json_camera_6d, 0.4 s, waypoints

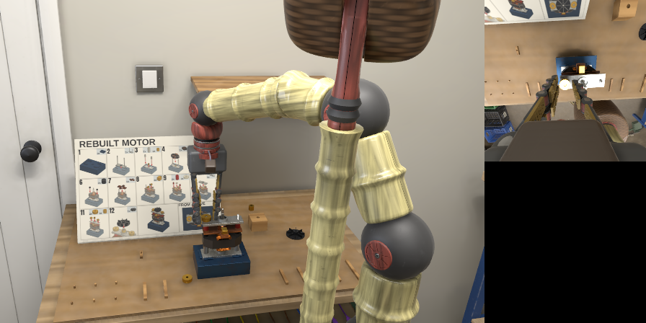R -91 130 1187, -3 92 39, 98 -5 21, 31. Base. Camera 766, 5 -92 -39
{"arm": {"position": [-0.091, 0.130, 1.187], "rotation": [-0.212, -0.392, 0.895, 0.977, -0.055, 0.208], "gripper": 0.031}, "base": [0.000, 0.000, 0.000]}

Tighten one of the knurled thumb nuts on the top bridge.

{"arm": {"position": [-0.092, 0.134, 1.188], "rotation": [-0.221, -0.391, 0.893, 0.975, -0.059, 0.215], "gripper": 0.015}, "base": [0.000, 0.000, 0.000]}
